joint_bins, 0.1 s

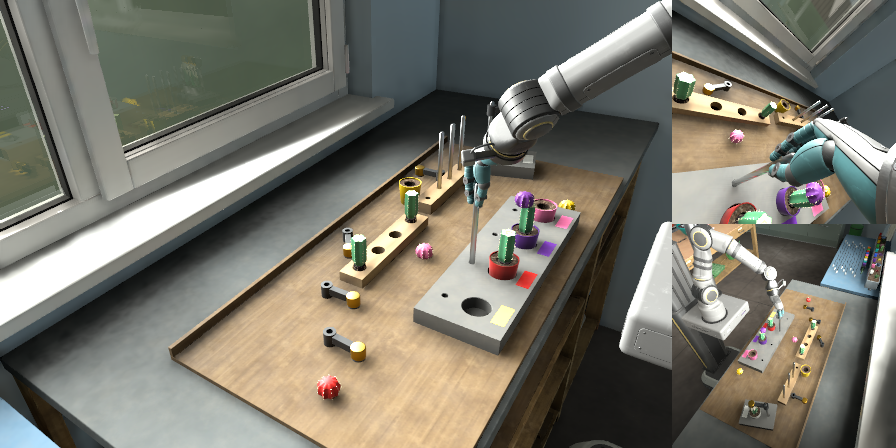R joints -77 12 -52 120 -36 45 96, 438 92 167, 0 0 -100, 70 -71 0, 2, tips 13 31 105, 21 45 106, 6 47 106. Torso joints 536. Base. Camera 149 877 615, 51 -69 -52, -82 -57 -5

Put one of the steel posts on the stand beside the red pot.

128 129 128 129 128 127 129 0 128 128 128 128 128 128 128 128 128 128 128 128 128
